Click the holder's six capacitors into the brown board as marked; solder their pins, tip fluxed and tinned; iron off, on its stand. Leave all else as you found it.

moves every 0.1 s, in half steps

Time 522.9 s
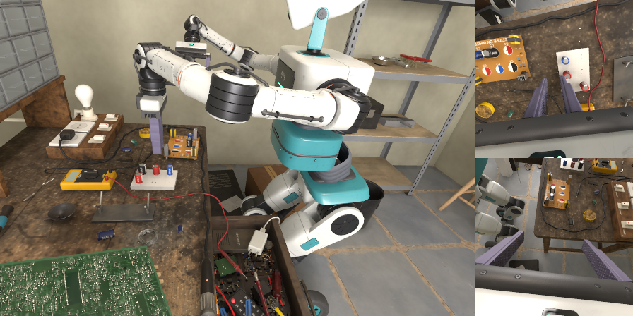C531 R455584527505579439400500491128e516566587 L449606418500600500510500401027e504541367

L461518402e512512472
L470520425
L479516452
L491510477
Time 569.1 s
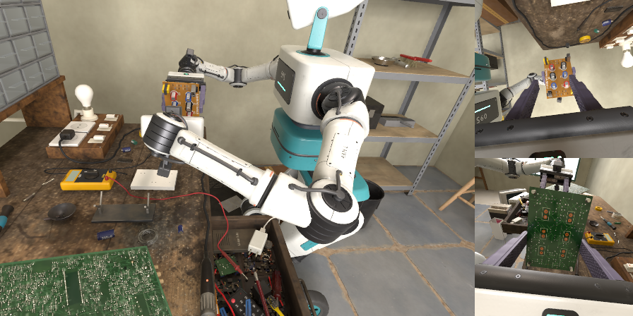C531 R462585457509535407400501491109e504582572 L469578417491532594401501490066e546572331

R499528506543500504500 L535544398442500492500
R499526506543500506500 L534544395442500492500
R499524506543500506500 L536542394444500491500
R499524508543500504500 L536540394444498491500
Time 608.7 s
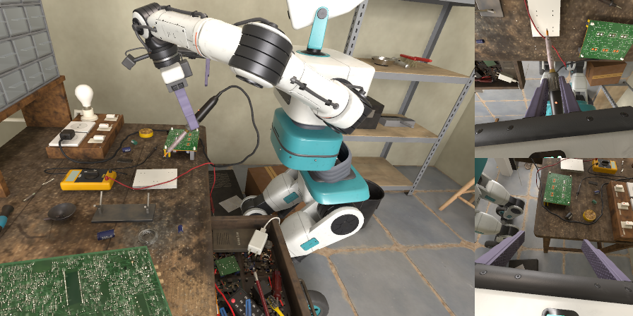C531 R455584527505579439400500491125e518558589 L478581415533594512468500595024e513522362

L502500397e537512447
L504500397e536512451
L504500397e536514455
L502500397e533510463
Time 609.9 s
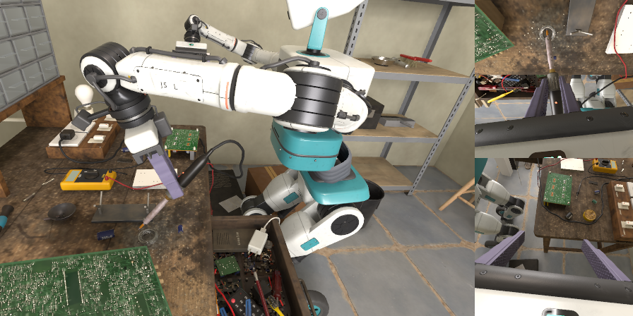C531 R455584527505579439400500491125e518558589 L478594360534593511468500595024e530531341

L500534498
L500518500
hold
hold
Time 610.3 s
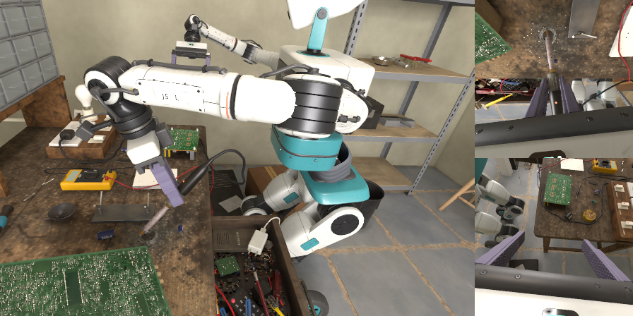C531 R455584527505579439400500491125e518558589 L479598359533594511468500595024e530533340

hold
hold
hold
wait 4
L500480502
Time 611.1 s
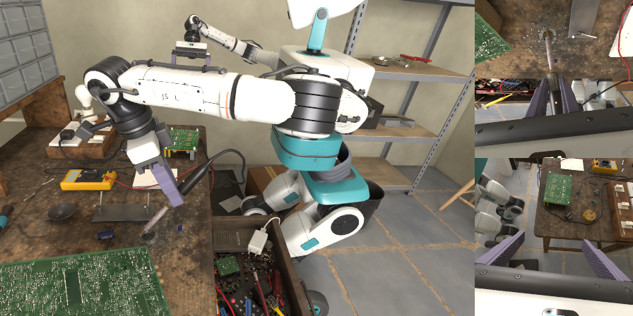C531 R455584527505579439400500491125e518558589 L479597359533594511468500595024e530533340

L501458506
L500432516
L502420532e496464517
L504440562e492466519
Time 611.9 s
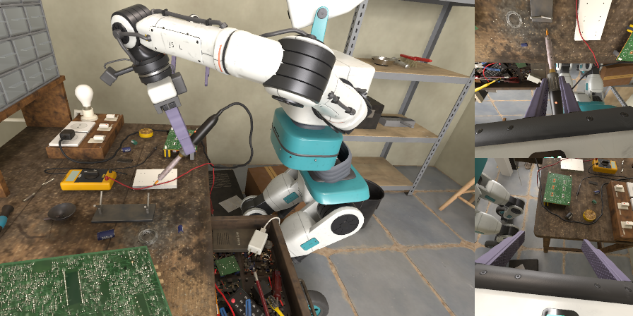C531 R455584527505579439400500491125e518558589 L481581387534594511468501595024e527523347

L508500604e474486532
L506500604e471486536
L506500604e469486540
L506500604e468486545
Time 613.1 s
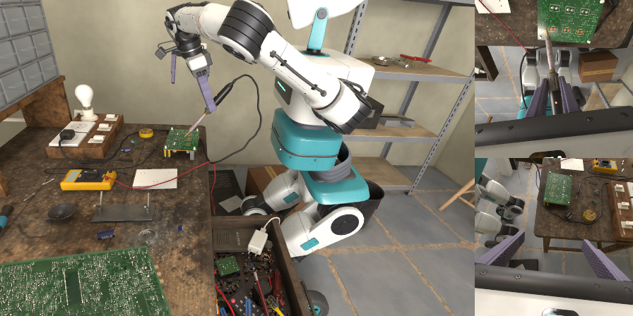C531 R455584527505579439400500491125e518558589 L486581456534594511468501595024e507515385

L507512594e482506573
L505524566
L503532534
L499522510
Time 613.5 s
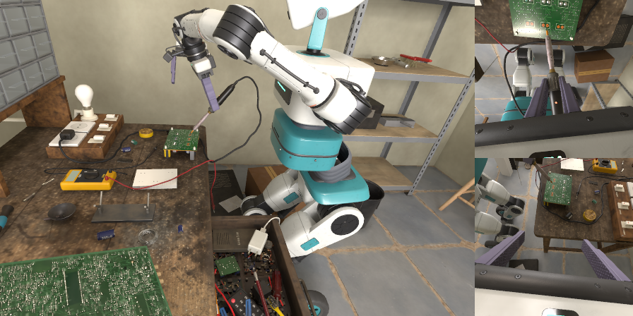C531 R455584527505579439400500491125e518558589 L488586469534594511468500595024e503518397

hold
L500500500
hold
hold
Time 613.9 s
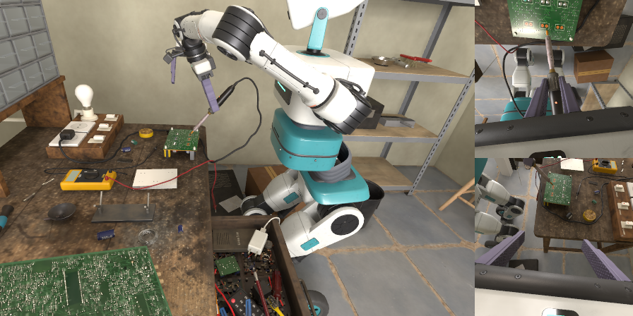C531 R455584527505579439400500491125e518558589 L487587469533594512468500595024e503518397

hold
L500502500
L500510500
L500518500
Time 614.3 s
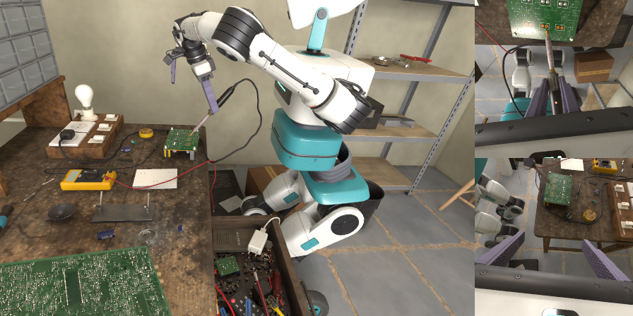C531 R455584527505579439400500491125e518558589 L488588469534594511468500595024e503519397

L500516500
L500510498
L500506498
hold
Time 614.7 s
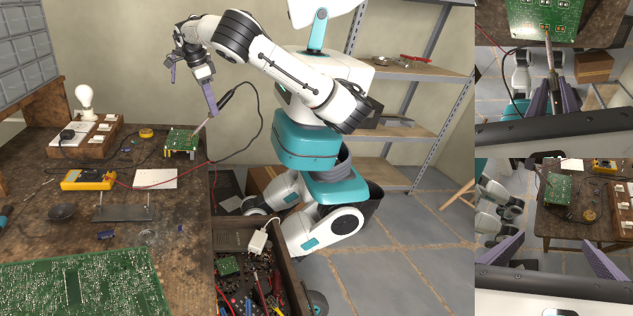C531 R455584527505579439400500491125e518558589 L488590469533594512468500595024e502520396

hold
hold
hold
hold
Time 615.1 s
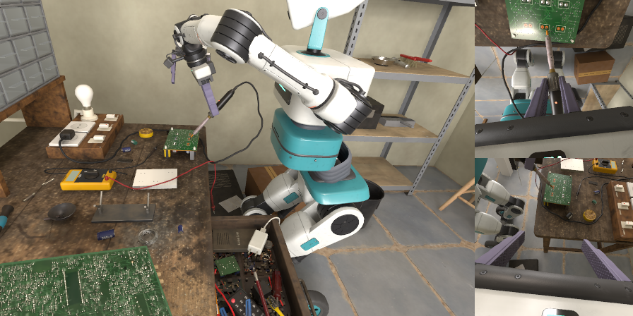C531 R455584527505579439400500491125e518558589 L488590469533594511468500595024e502520396

hold
hold
hold
hold
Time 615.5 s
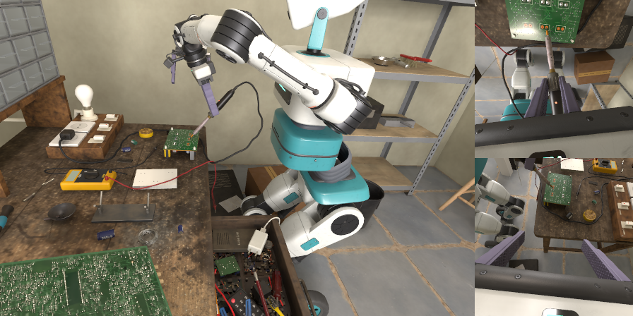C531 R455584527505579439400500491125e518558589 L488590469533594511468500595024e502520396

hold
hold
hold
L498490500
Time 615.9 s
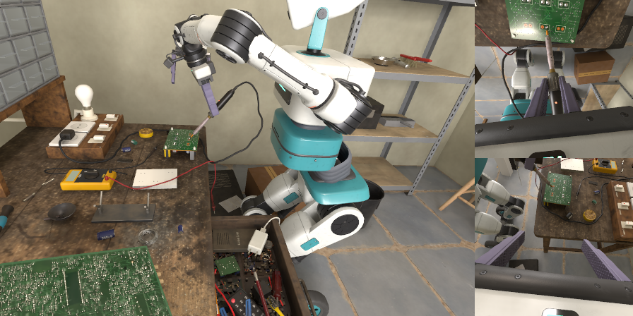C531 R455584527505579439400500491125e518558589 L488590469533594511468500595024e502520396

L498480502
L500480514
L499486526
L496496533
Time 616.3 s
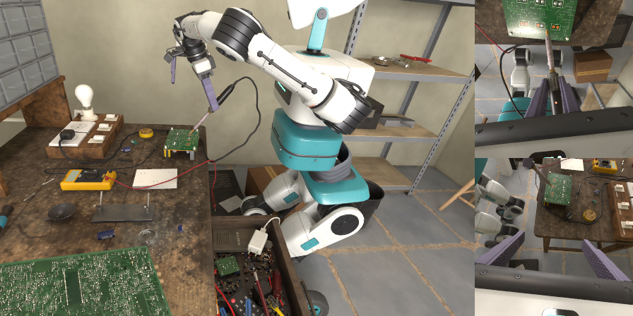C531 R455584527505579439400500491125e518558589 L487587472533594511468500595024e502519399

L496506531e489520526
L498514518
L501516506
L500512500
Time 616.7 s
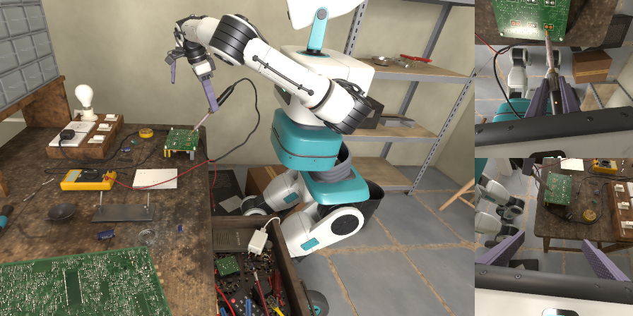C531 R455584527505579439400500491125e518558589 L487590476533594511468500595024e501522403

L500508500
L500504500
hold
hold
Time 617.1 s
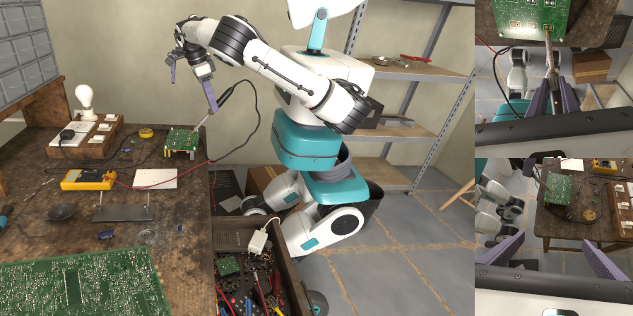C531 R455584527505579439400500491125e518558589 L487590476533594511468500595024e501523402

hold
hold
hold
hold
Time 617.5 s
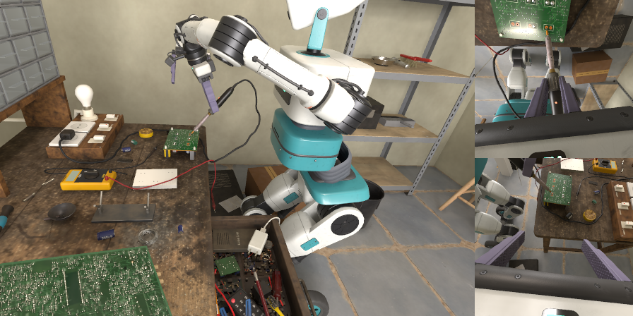C531 R455584527505579439400500491125e518558589 L487590476533594511468500595024e501523402

hold
hold
hold
hold
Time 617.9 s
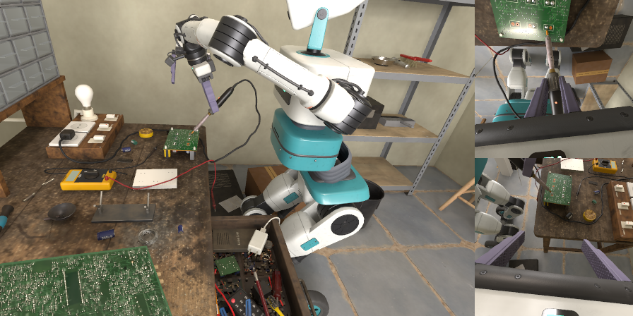C531 R455584527505579439400500491125e518558589 L487590476533594511468500595024e501523402

hold
hold
hold
L500490500500500498500
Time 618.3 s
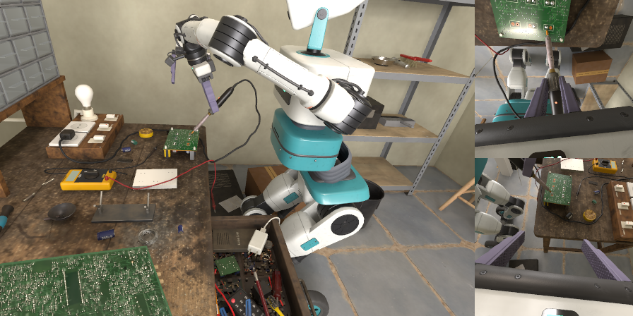C531 R455584527505579439400500491125e518558589 L487590476534594511468500595024e501523402

L500482500
L499486510
L498496518
L500506514
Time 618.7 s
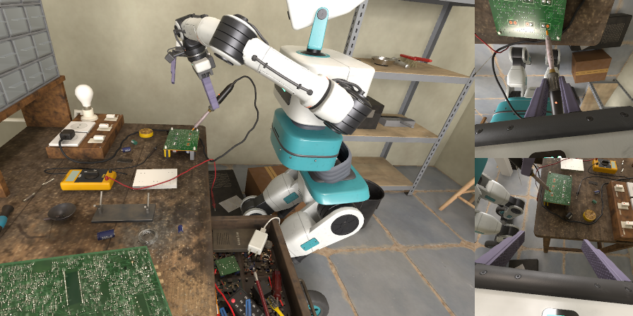C531 R455584527505579439400500491125e518558589 L487588478534593511468501595024e501523405

L499512504
L500512500
L500508500
L500504500
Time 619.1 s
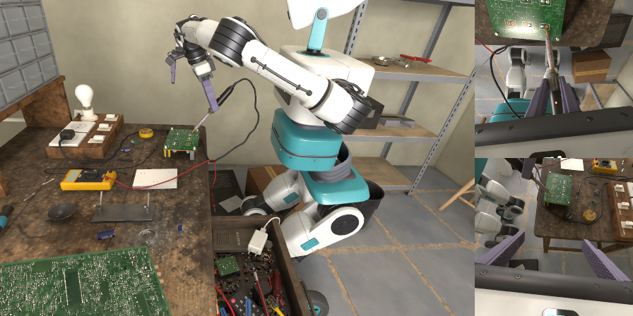C531 R455584527505579439400500491125e518558589 L487590478534593511468500595024e500524405

hold
hold
hold
hold
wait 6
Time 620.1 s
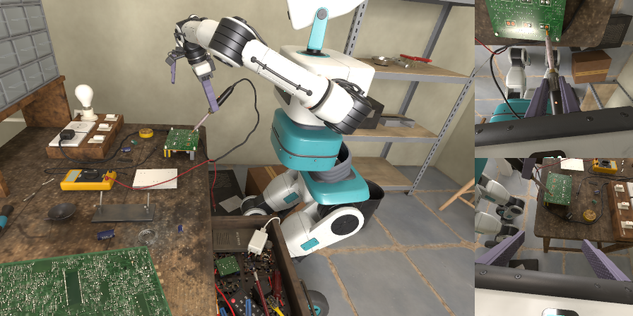C531 R455584527505579439400500491125e518558589 L487590478534593511468500595024e500524405

hold
L494480499
L484462498500504502500
L463464497501514510500
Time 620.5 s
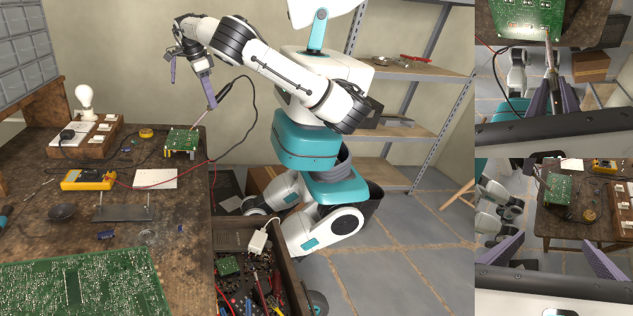C531 R455584527505579439400500491125e518558589 L485587478534593511468500595024e501523406

L445478493500524516500e506490531
L434496489499528520500
L434512489497530523500
L434518489497530523500
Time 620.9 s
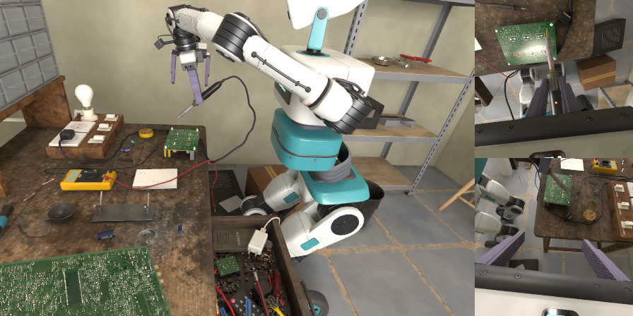C531 R455584527505579439400500491125e518558589 L473584476523597506486497599024e501523412

L432520489499530522500
L432522489499530522500
L436526488499528522500e495508509
L445544493498522518500e494516503
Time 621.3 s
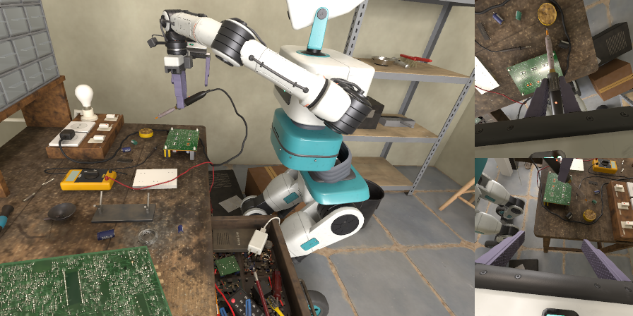C531 R455584527505579439400500491125e518558589 L457590474506600501513499599024e501526415

L455562496500518514500e490526499
L471568498e490528497
L488558500
L496536503
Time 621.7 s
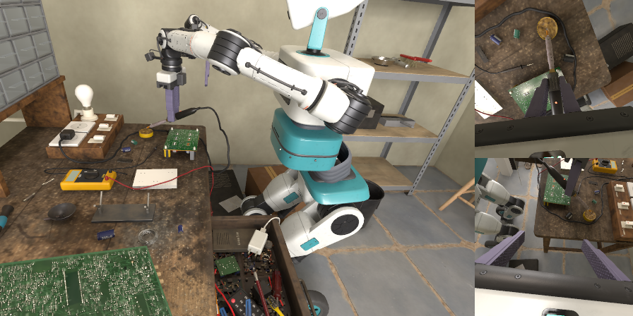C531 R455584527505579439400500491125e518558589 L450603473500600500521500598024e498532416

L500518502
L500508500
L500502498500500500500
hold
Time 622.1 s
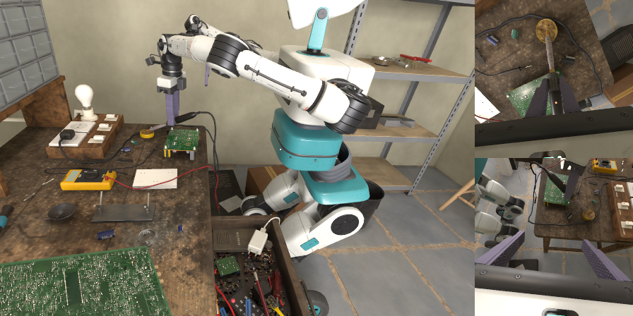C531 R455584527505579439400500491125e518558589 L450606473499600501521500598024e498533415

L502500500
hold
hold
hold
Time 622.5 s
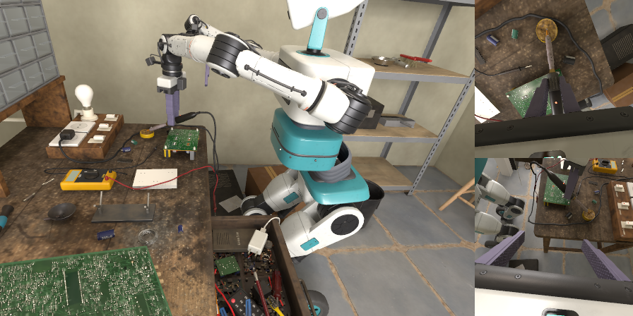C531 R455584527505579439400500491125e518558589 L450606473499600500521500598024e498533415

hold
hold
L502480498
L503456494
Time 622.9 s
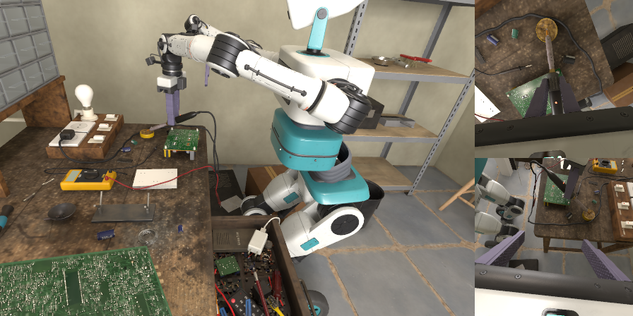C531 R455584527505579439400500491125e518558589 L450604473499600500521500598024e498532415

L507430479499498496500
L511420460499494496500e514456468
L517442431501490494500e512458436
L526472406501488490500e508472410
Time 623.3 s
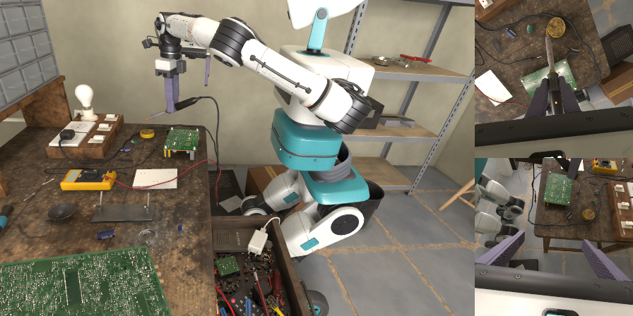C531 R455584527505579439400500491125e518558589 L452590464501600501517499599024e500524407

L528488395500486488500e511484404
L528492395500486488500e516490407
L529492397498486488500e521494412
L527490398498486488500e523496418
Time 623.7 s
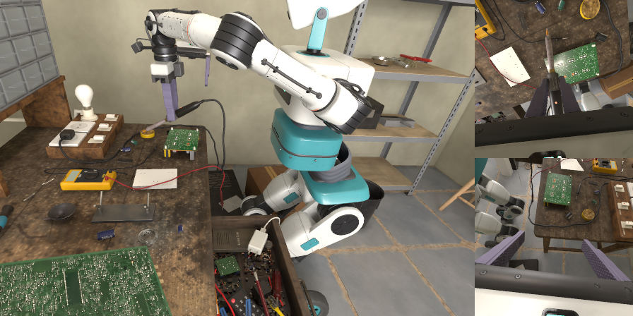C531 R455584527505579439400500491125e518558589 L458588441509600502507498600024e504521385

L528492395500484488500e528498422
L528492395500484488500e532500425
L529490397500486488500e533504431
L527488400500486488500e538504434
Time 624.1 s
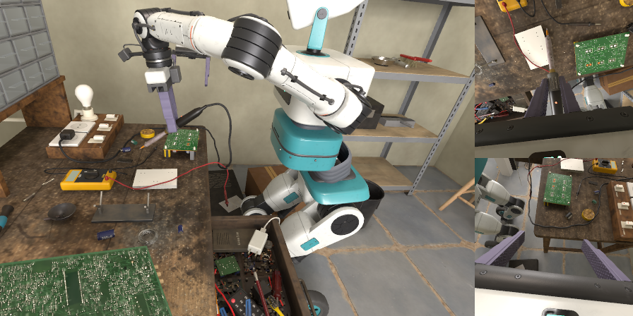C531 R455584527505579439400500491125e518558589 L464586418517598504495497600024e511521367

L527490398498486488500e536506441
L527492398498486488500e537510445
L527490398500486488500e538510451
L527490398500486488500e538510455
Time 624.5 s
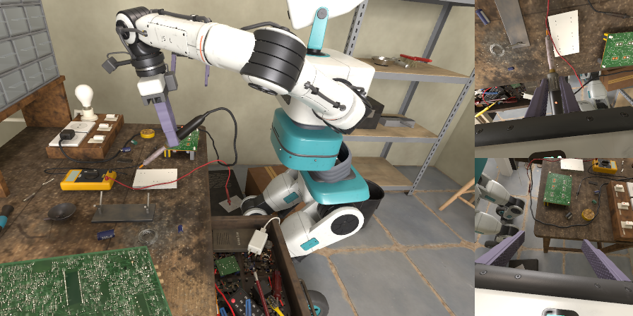C531 R455584527505579439400500491125e518558589 L469584398523597506484497599024e519523354

L527490400499486490500e537510459
L527492398499488490500e533512463
L527492398500488488500e532512469
L525500404500486488500
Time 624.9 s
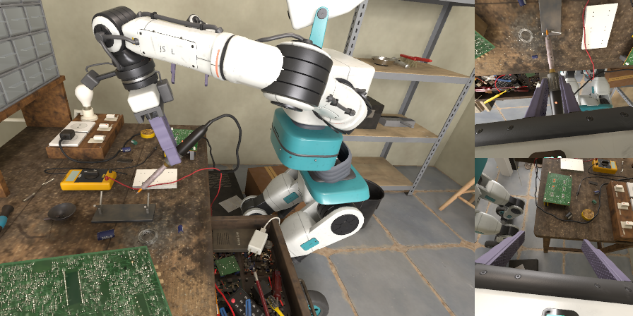C531 R455584527505579439400500491125e518558589 L475582372531594511473498596024e527525346

L520530427499490492500
L514560452497496494500
L507566475
L503556490500500500500
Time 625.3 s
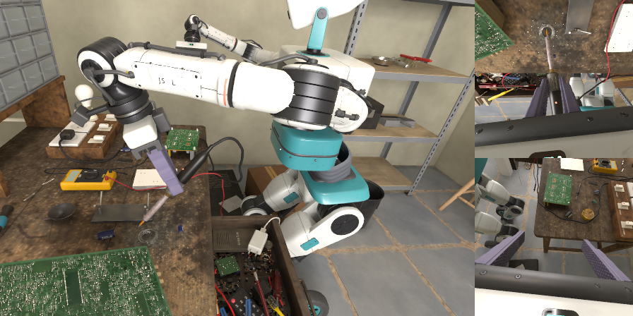C531 R455584527505579439400500491125e518558589 L478592360535593511468500595024e529531341

L502536498
L500520500
hold
hold
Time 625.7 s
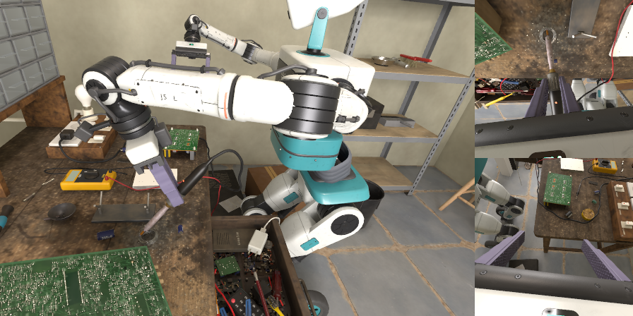C531 R455584527505579439400500491125e518558589 L479598359534593511468500595024e530534340

hold
hold
hold
hold
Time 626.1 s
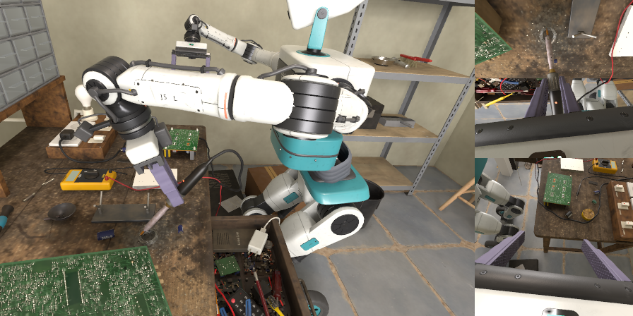C531 R455584527505579439400500491125e518558589 L479598359534593511468500595024e530534340

hold
hold
hold
hold
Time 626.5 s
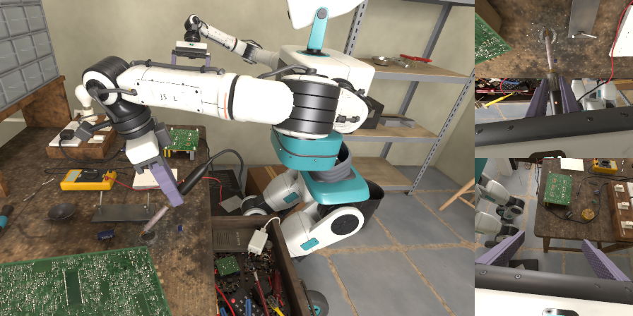C531 R455584527505579439400500491125e518558589 L479598360534593511468500595024e530534340

hold
L500482502e501488504
L501460506e501478508
L500432514e500472512
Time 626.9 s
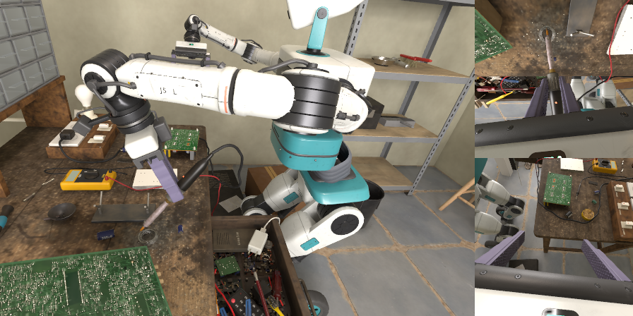C531 R455584527505579439400500491125e518558589 L478594360534593512468500595024e530531341

L504420528e498466516
L506438558
L507470586
L507490600
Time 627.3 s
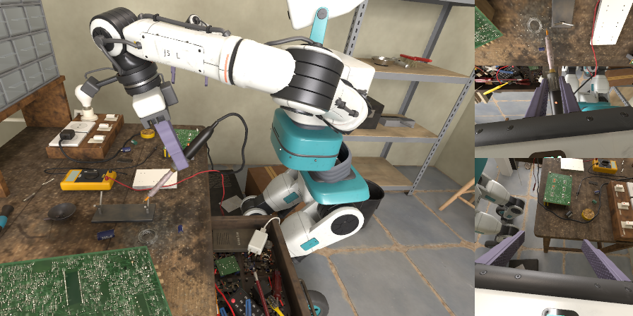C531 R455584527505579439400500491125e518558589 L480581372534593511468500595024e529525344

L508496602
L508500602e479484525
L508500602e478480531
L508500602
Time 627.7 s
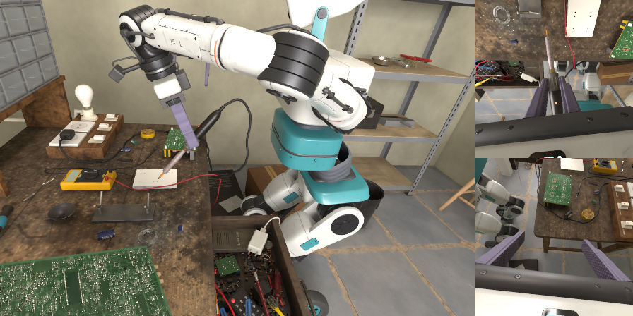C531 R455584527505579439400500491125e518558589 L481581392534593511468501595024e524522350

L506500602
L508500602
L508498602e470482548
L508498602e471482552
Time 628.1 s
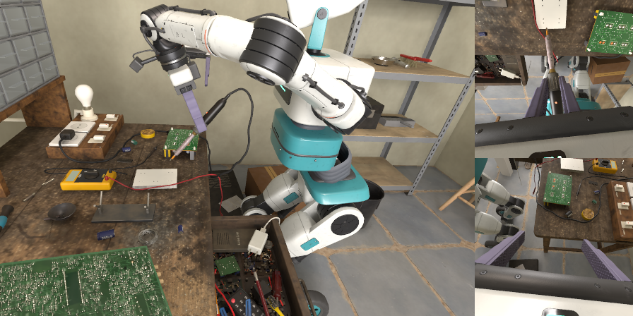C531 R455584527505579439400500491125e518558589 L484581418534593511468501595024e517518360

L508500602e469486557
L506500602e470490561
L505500600e472492564
L507500600e475494568
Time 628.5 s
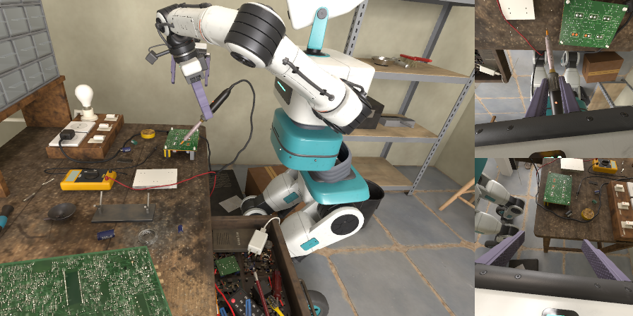C531 R455584527505579439400500491125e518558589 L485581440534593511468501595024e510516375

L508500602e475496570
L507506600e477500572
L506514592e481504569
L504526562
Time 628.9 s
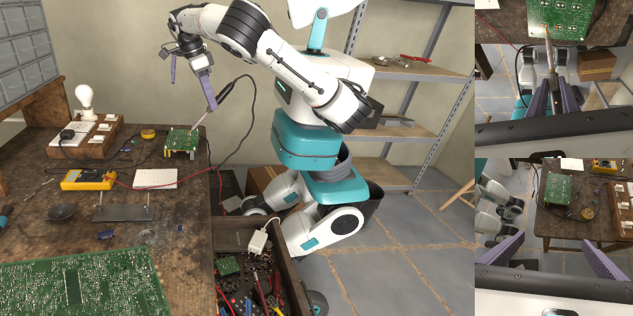C531 R455584527505579439400500491125e518558589 L487582462535593511468501595024e505516392

L502530532
L499520510
L500506502
hold
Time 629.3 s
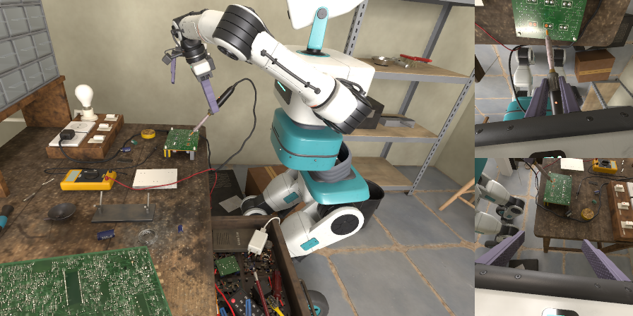C531 R455584527505579439400500491125e518558589 L488587466534593512468500595024e503518395

L500500500
hold
hold
hold
